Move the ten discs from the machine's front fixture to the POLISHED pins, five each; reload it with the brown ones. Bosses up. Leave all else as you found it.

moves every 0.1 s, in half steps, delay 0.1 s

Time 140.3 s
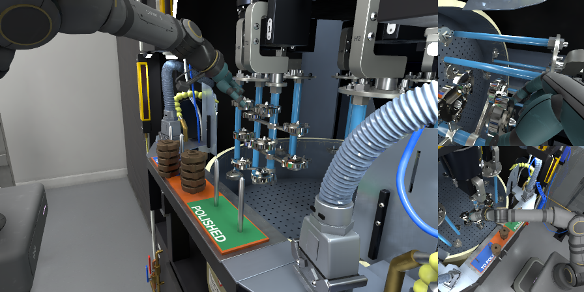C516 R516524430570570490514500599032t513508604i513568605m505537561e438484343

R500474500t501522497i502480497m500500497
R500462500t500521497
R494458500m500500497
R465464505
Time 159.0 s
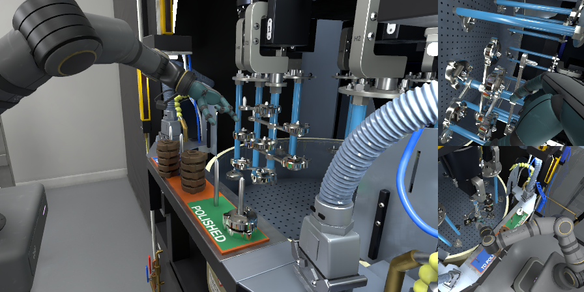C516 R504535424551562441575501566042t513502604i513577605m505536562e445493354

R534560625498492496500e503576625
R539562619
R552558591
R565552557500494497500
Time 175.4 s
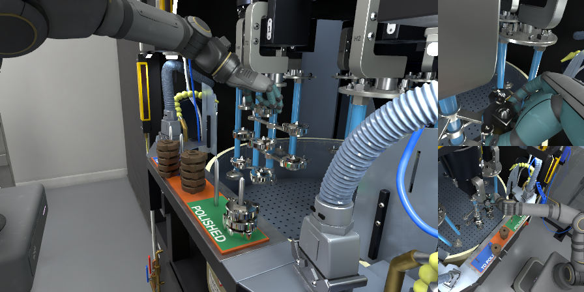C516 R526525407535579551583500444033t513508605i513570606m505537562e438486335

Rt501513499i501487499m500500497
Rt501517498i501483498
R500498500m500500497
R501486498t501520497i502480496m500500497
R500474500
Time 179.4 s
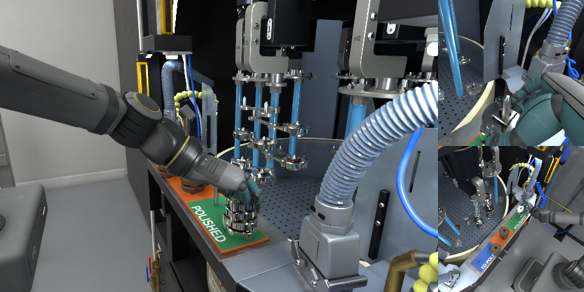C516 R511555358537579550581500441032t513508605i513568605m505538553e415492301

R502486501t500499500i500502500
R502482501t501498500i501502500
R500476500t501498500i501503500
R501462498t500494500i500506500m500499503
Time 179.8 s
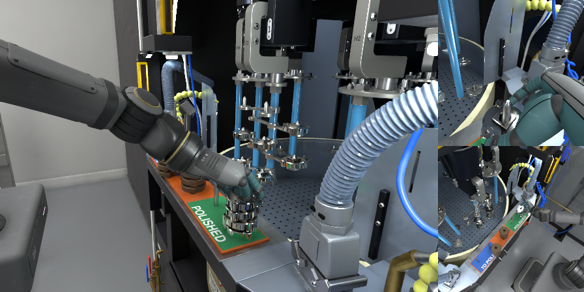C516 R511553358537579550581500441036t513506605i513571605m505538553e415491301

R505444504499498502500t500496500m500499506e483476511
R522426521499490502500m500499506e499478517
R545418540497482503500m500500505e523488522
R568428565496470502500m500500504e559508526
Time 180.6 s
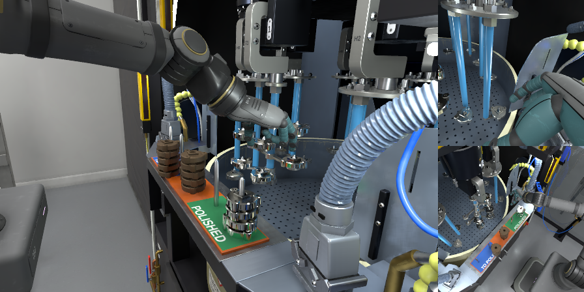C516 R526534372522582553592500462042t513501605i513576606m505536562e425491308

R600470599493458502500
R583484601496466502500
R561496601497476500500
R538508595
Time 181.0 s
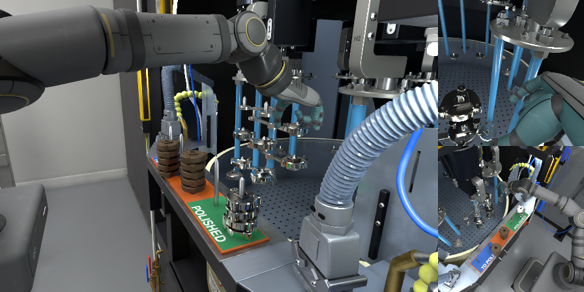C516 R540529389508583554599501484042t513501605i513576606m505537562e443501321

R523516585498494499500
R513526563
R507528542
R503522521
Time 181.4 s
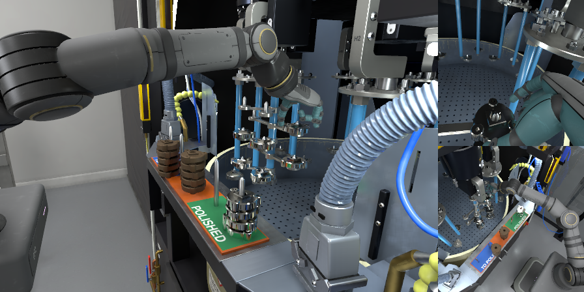C516 R544532402506584554599501488042t513501605i513576606m505537562e450505333

R502512510
hold
hold
hold
R498500499t500501500i500498500
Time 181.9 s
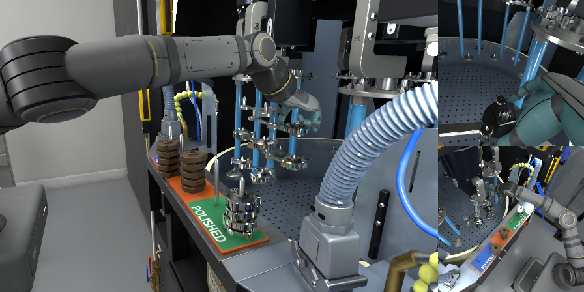C516 R545535404506584554599500488042t513501605i513576606m505537562e451506335

Rt500507500i500492500
R500500497t500511500i500490500
Rt500510500i500496500
Rt500497500i500496500
Rt500503500i500493500
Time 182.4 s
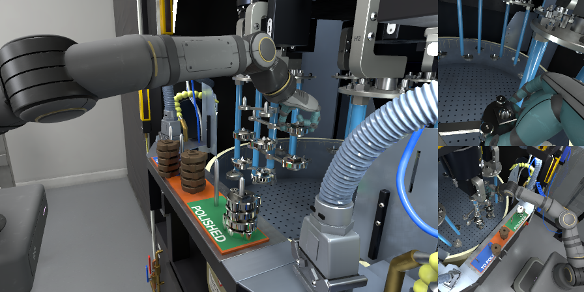C516 R544535404506584554599500488033t513507605i513569606m505537562e451506335

R500500500t500511499i501485498m500500497
R498498499t501520498i502482497
R498486499
R498472499t501522497i502481496m500500497
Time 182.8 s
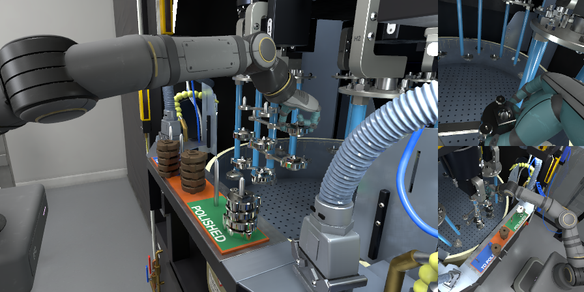C516 R544535404506584554599500488032t513507605i513567605m505537560e451506335

R500460500t501521497
R498458496m500500497
R496464468m500500497
R488474433500502500500
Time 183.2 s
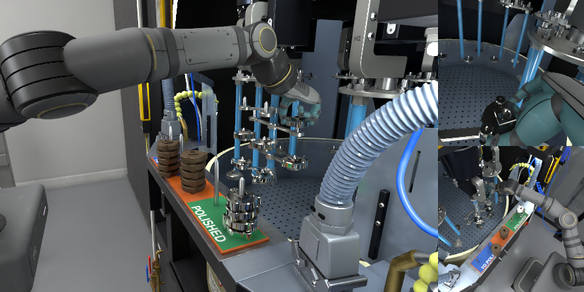C516 R544530403506584554599500488031t512508605i513567605m505537557e450505336

R473488402500508500500
R453502388500516500500t502520497m500501498
R431518390500526500500
R413528396500536500500
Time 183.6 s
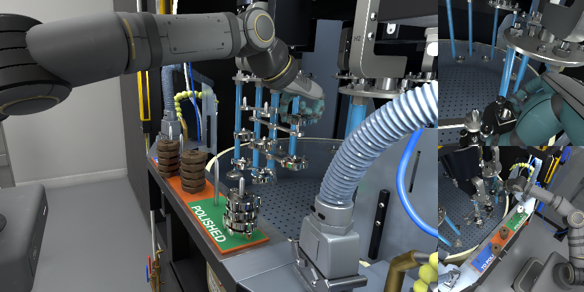C516 R541528390509584554599500484031t512508605i513567605m505537554e445501325

R402536402500540500500e392436423
R398540404500544503500
R396542406500544503500
R400542411500542503500
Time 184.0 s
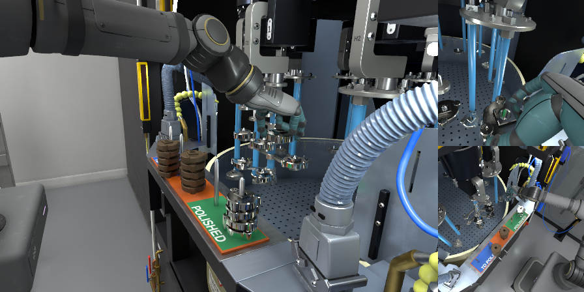C516 R527532374521584551593499464032t512508605i513567605m505538553e429491311

R414536425499536502500
R432528441499528502500
R460516464499518502500
R481508482
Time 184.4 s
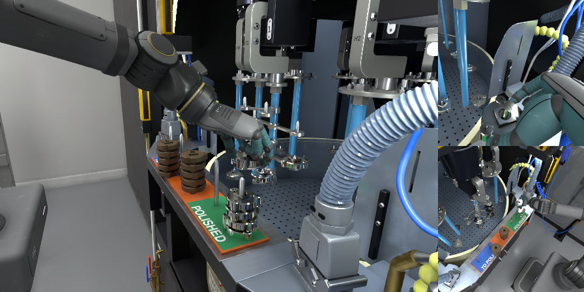C516 R513538360531584545583499445032t512508605i513567605m505538553e413483308

hold
hold
R500498500
hold
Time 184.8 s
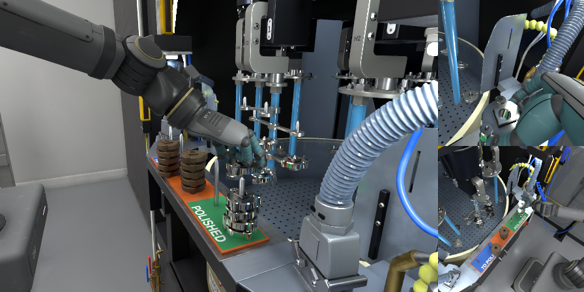C516 R510540358532584544581500441032t512508605i513567605m505538553e410482308

R500504500
R503516500
R503528500t503520497
R503534500
R502540501e515512494
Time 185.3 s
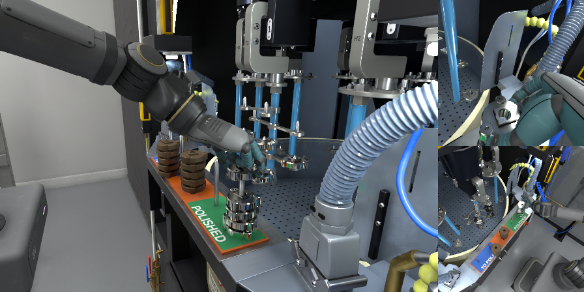C516 R511542357532584544581500441032t512508605i513567605m505538553e411482308

R501548498
R500544500
hold
R502512501
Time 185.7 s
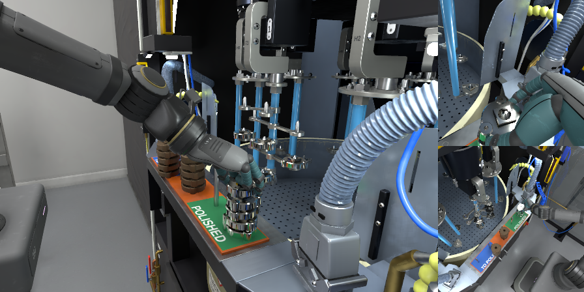C516 R511550357532584544581500441032t513508604i513567605m505538553e414484307

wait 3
Rt501511500i501490499
R500498500t500501500i500500501
R500492500t500499500i500501500
R500486500t500499500i500501500
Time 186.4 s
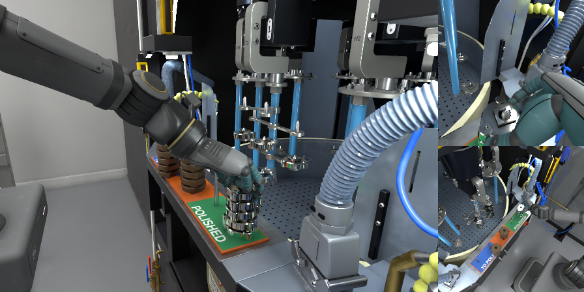C516 R511551358532584544581500441033t513507605i513567606m505538553e414484307

R502480501t500498500i500502500
R502476501t500498500i500502500
R500462506t500494500i500508500m500499503
R498450514500502500500t500496500m500499506
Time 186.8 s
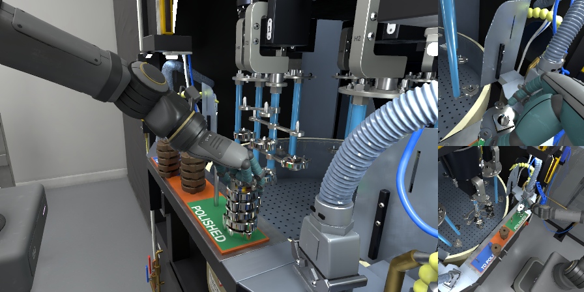C516 R511547358532584544581500441037t513504605i513570606m505538553e413483308

R496450549503506500500t500498500m500499506
R494462589504510498500t500501500m500500505
R489476622504514495500m500500504e543474564
R488488636504516495500
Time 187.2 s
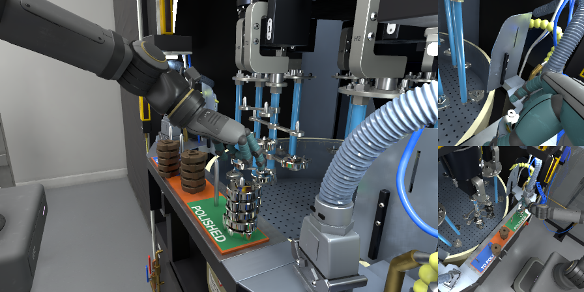C516 R510540366534583544579500439043t513501605i513577606m505536560e413480312

R487494640504516495500
R487496640504516495500
R487496643504516495500
R487496643504516495500e568512593
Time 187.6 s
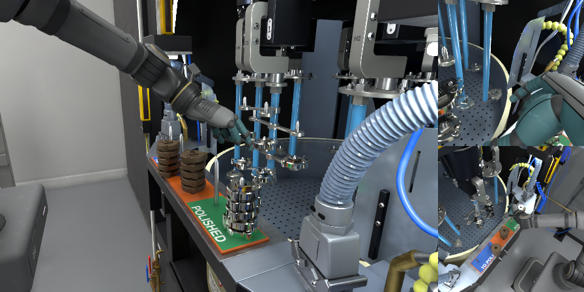C516 R508539389540581542573500431042t513502605i513577606m505536562e422477325

R488496642505516497500e569524595
R491498639505514497500e567534598
R508502624503512497500e563542597
R528508607503508497500e558550590
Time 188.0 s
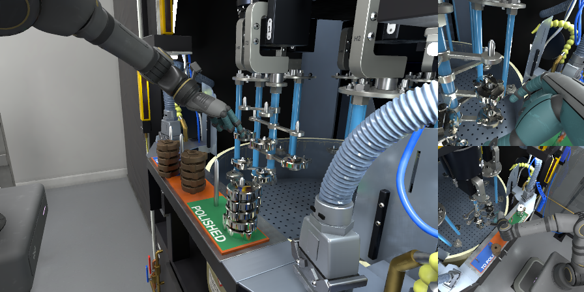C516 R506538412545580540566500425042t513502605i513577606m505536562e433480341

R546514585
R551520564
R545526543
R531528526
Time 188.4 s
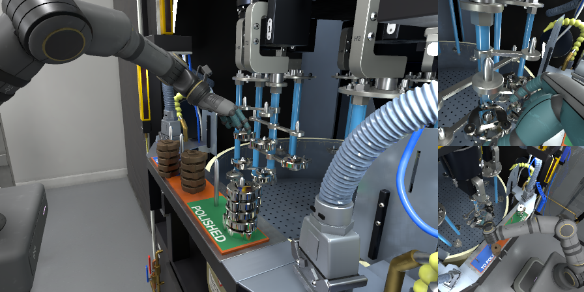C516 R513541426547579539564500423042t513502605i513577606m505536562e442488355

R518522513
hold
hold
R501500498500500500500
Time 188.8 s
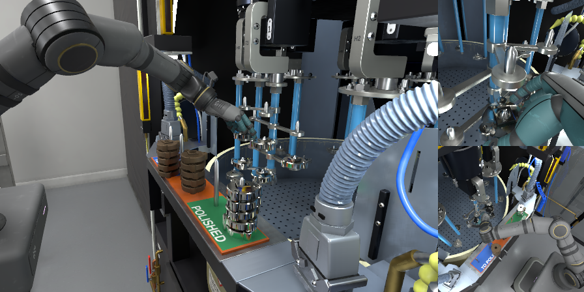C516 R516544428547579540564500423042t513502605i513577606m505536562e444492358

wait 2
Rt500505500i500496500
Rt500510500i500491500
Rt500510500i500490500
Rt500501500i500500499
Rt500505500i500496500m500500499
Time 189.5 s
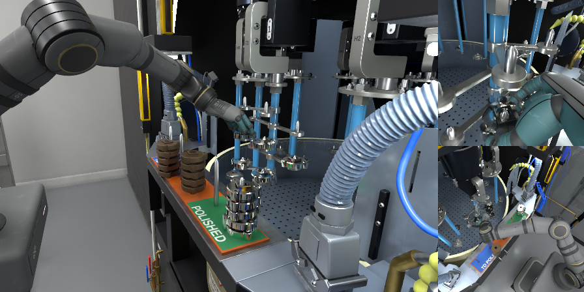C516 R516544428547579540564500423034t513507605i513571605m505536562e444492359

Rt501513499i501488499m500500497
Rt501517498i501484499
Rm500500497
R500492500t501521497i502480497m500500497
R500480500
R500466500m500500497
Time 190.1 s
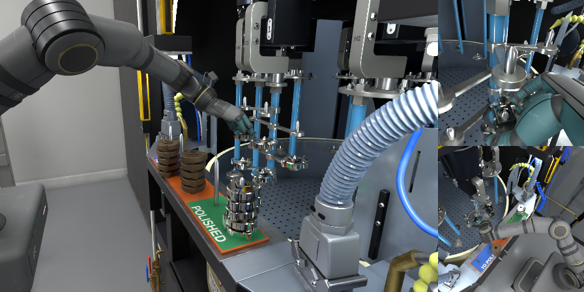C516 R516544428547579540564500423030t512510605i513569606m505537558e444492359

R500458497
R487460487
R468470470m500500498
R447480448500502500500
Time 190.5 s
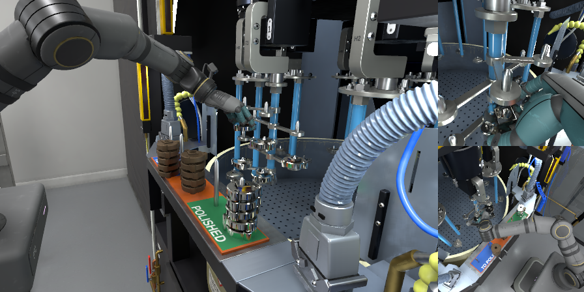C516 R515538428547579540564500423030t512510605i513569606m505537555e443490358

R434488426500504500500e457450436
R436496408500512500500t503521497m500501499
R451504391499518502500
R465508380499526502500
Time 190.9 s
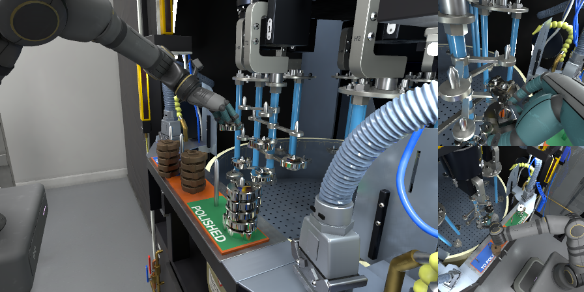C516 R506536416549578538562500421031t512510605i513569606m505537553e437482349

R475510374499528502500
R477510374499530502500
R479510378499530502500e448472459
R482508391499528502500e454480464
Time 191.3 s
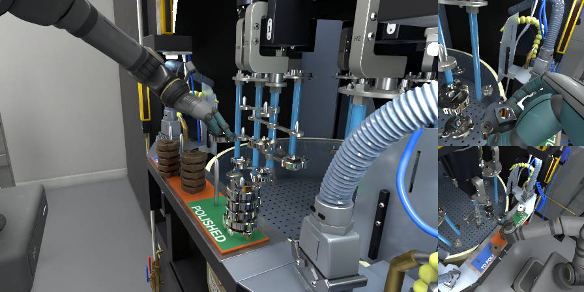C516 R502538396554579530549500413031t512510605i513569606m505538553e428476340

R486506410500522500500
R490504437500516500500
hold
hold
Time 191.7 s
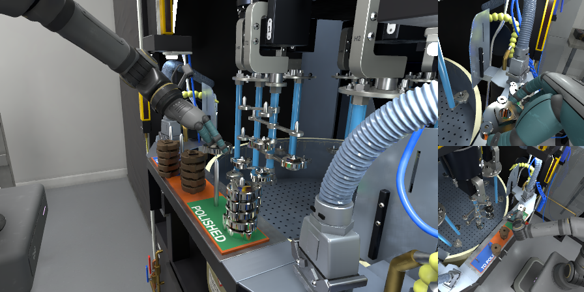C516 R499539381557579524538500408031t512510605i513569606m505538553e421473335

hold
hold
hold
R501510498
R501522498
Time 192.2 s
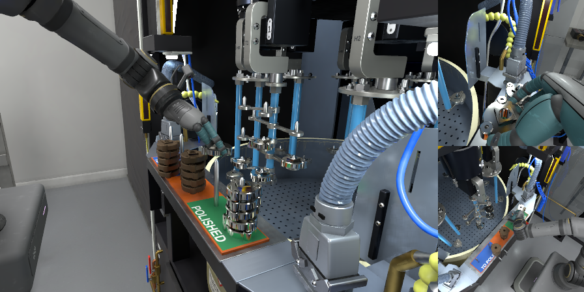C516 R499539381557579523537500407031t512510605i513569606m505538553e420472334

R501532498
R500538500
R500556500t503520496
R500578500
